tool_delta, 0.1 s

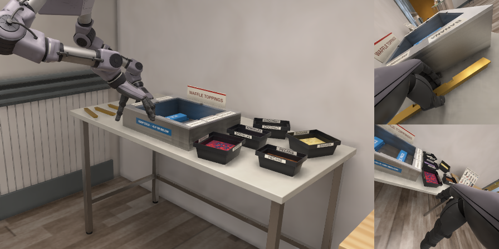R -171 413 1310, 0 100 0, 95 0 31, 96, tips 15 -12 123, 26 105 124, 5 106 125, -16 106 122, -40 102 103. L -218 608 2014, -5 100 -7, -81 0 59, 28, tips 15 -25 124, 22 -68 125, 5 -68 125, -13 -69 121, -33 -69 109. Base. Camera 1427, 1 31 95, 100 -4 0

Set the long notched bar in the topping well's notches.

Rt500500500i500500500r500500500 L500500503500500500492t500496500i500505500m500505500r500505500l501504500
